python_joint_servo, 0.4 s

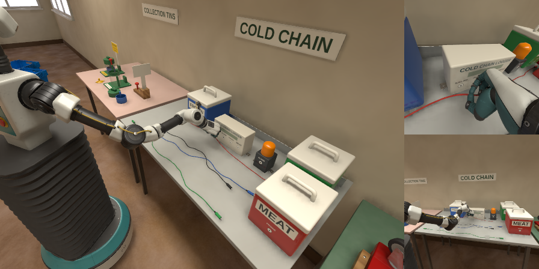R joints 24 52 61 24 -53 67, 495 -716 66, 39 6 -92, 27 -96 5, 0, tips 19 37 107, 20 50 108, 6 44 65, -10 42 58, -22 41 53. Torso joints 331. Base. Camera -439 -959 771, 76 25 -60, 35 -94 4
arm.servo_j([0.425, 0.900, 1.070, 0.413, -0.921, 1.165])
arm.gripper.move(0.000)
arm.move_thumb(0.019, 0.037, 0.107)
arm.move_index(0.020, 0.050, 0.108)
arm.move_middle(0.006, 0.044, 0.065)
arm.move_ring(-0.010, 0.042, 0.058)
arm.move_little(-0.022, 0.041, 0.053)
torso.move(0.331)
base.move(0.000, 0.000, 0.000)

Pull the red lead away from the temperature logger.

arm.servo_j([0.416, 0.946, 1.372, 0.299, -1.130, 1.105])
arm.move_thumb(0.019, 0.042, 0.104)
arm.move_index(0.020, 0.046, 0.105)
arm.move_ring(-0.011, 0.042, 0.057)
arm.move_little(-0.021, 0.041, 0.053)
